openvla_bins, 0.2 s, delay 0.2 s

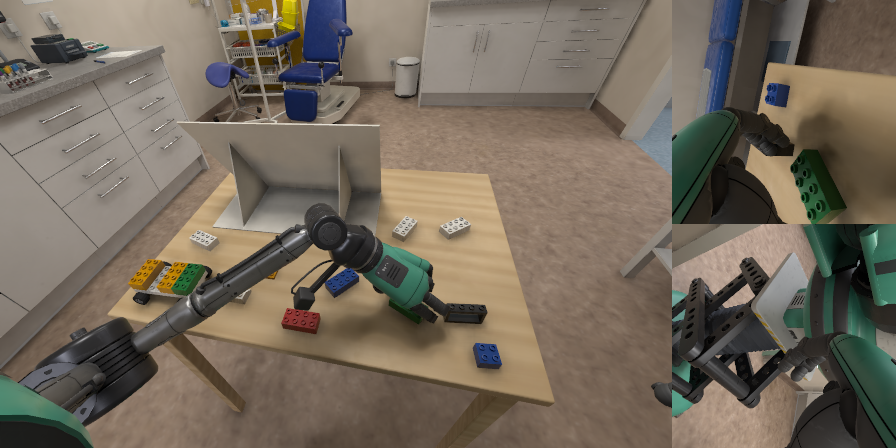R 229 154 178, -36 52 77, -43 64 -64, 76, tips 15 1 124, 24 92 125, 6 92 125, -10 40 66, -21 39 60. L 129 130 504, 38 38 84, -76 -40 52, 79, tips 15 0 124, 24 -94 125, 6 -94 126, -10 -40 66, -22 -39 59. Base. Head 20 32. Camera 489, -7 -73 -68

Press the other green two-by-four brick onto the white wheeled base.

128 128 128 128 128 128 202 128 128 128 128 128 128 128 128 128 128 128 128 128 128 128 129 132 132 128 128 128 185 128 126 128 128 130 128 128 130 128 128 128 128 128 128 128 128 128 128 128 128
